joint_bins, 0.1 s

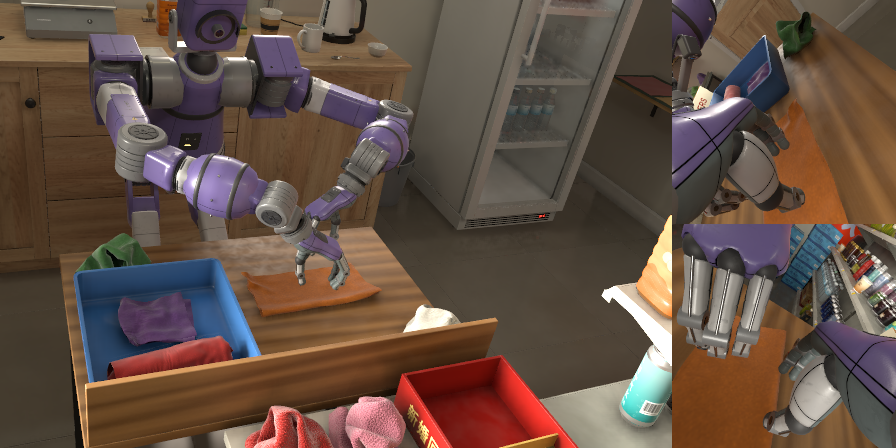R joints 120 4 -94 60 110 -50 -33, 581 149 66, 1 3 -100, 16 99 4, 50, tips 15 15 124, 21 79 126, 4 79 125, -13 80 121. L joints 96 67 -63 113 100 -60 -46, 483 188 83, 19 0 -98, -14 99 -3, 49, tips 15 -15 124, 21 -79 125, 4 -79 125, -13 -80 121. Torso joints 339. Base. Camera 1634 -404 927, -75 41 -52, 39 91 16

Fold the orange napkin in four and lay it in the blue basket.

124 117 133 107 132 118 110 131 128 128 128 128 128 128 128 128 128 128 128 128 128 123 128 125 129 124 120 130 128 128 128 128 128 128 128 128 128 128 128 128 128 128 128 128
